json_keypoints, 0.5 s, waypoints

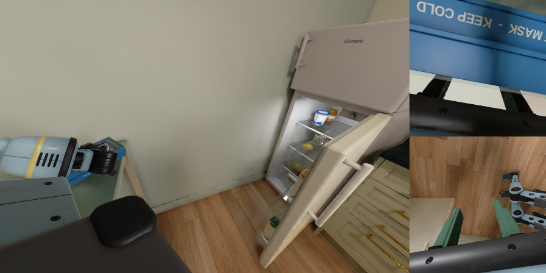R 313 -425 448, 0 11 -99, -100 7 1, 50. L 188 722 449, -12 96 -24, -99 -12 0, 69. Base. Head 41 32. Camera 179 59 800, 64 56 -53, 66 -75 0
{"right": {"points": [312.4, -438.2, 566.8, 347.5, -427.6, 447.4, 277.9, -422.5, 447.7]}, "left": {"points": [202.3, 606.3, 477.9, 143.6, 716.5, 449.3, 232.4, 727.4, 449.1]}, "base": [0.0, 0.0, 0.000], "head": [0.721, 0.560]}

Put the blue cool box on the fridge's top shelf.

{"right": {"points": [315.0, -438.3, 565.8, 349.9, -428.0, 446.2, 280.3, -422.3, 446.8]}, "left": {"points": [206.2, 605.6, 478.3, 152.5, 716.6, 450.3, 231.4, 726.2, 450.0]}, "base": [87.6, 4.9, -0.144]}
